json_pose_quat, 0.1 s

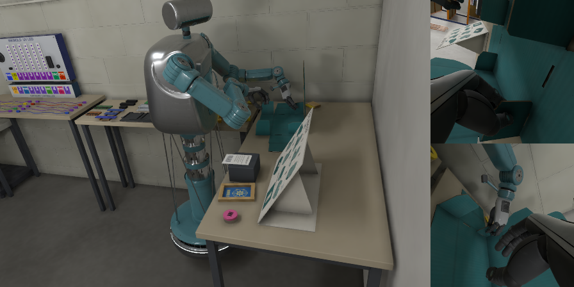R 374 107 134, 48 2 -88, 56 77 32, 30, tips 15 25 124, 21 69 126, 4 70 125. L 545 260 47, 56 -10 -82, 9 99 -6, 0, tips 15 -41 123, 21 -52 126, 4 -53 124. Base. Camera 462 -1526 811, -19 86 -47, 98 16 -12
{"right": {"position": [0.374, 0.107, 0.134], "rotation": [0.228, 0.329, 0.912, 0.094], "gripper": 0.030, "thumb": [0.015, 0.025, 0.124], "index": [0.021, 0.069, 0.126], "middle": [0.004, 0.070, 0.125]}, "left": {"position": [0.545, 0.260, 0.047], "rotation": [0.294, 0.034, 0.954, -0.040], "gripper": 0.000, "thumb": [0.015, -0.041, 0.123], "index": [0.021, -0.052, 0.126], "middle": [0.004, -0.053, 0.124]}, "base": [0.000, 0.000, 0.000]}

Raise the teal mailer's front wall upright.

{"right": {"position": [0.367, 0.078, 0.130], "rotation": [0.241, 0.260, 0.933, 0.064], "thumb": [0.014, 0.024, 0.124], "middle": [0.004, 0.069, 0.125]}, "left": {"position": [0.543, 0.261, 0.037], "rotation": [0.287, 0.036, 0.957, -0.036], "thumb": [0.020, -0.072, 0.107], "index": [0.017, -0.020, 0.106], "middle": [0.004, -0.046, 0.121]}}
